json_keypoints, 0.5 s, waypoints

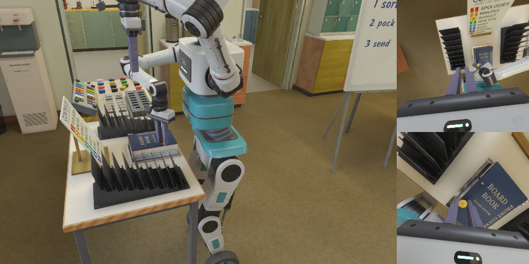R 253 20 880, -3 1 -100, 61 -79 -3, 24. L 361 146 1267, 0 0 -100, 6 -100 0, 14. Base. Camera 425 1107 1540, -26 -83 -49, -96 29 3
{"right": {"points": [257.6, 19.6, 1000.1, 239.9, 37.8, 880.7, 267.0, 2.9, 879.6]}, "left": {"points": [360.7, 145.3, 1387.0, 362.0, 129.0, 1266.9, 359.9, 162.6, 1267.1]}, "base": [0.0, 0.0, 0.000]}

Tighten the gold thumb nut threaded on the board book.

{"right": {"points": [257.8, 20.1, 999.2, 257.7, 29.4, 879.1, 249.3, 11.1, 879.4]}, "left": {"points": [360.9, 145.3, 1387.0, 362.1, 129.1, 1266.9, 360.0, 162.7, 1267.0]}, "base": [-0.1, 0.0, 0.000]}
